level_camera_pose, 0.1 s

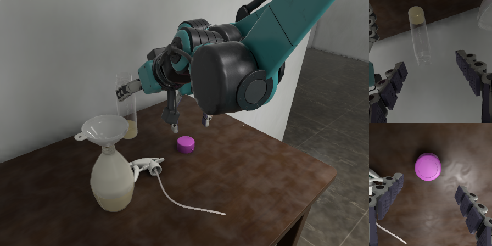R 31 432 696, 1 100 0, 92 0 39, 84. L -91 281 589, -45 58 68, -84 0 -55, 80. Camera 524, 2 52 85, 100 -3 0
R508608424501600500592500539084 L477570397455558568416500445080

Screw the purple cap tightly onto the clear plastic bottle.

R506610425501600500589500545084 L477572399454554571416500446080
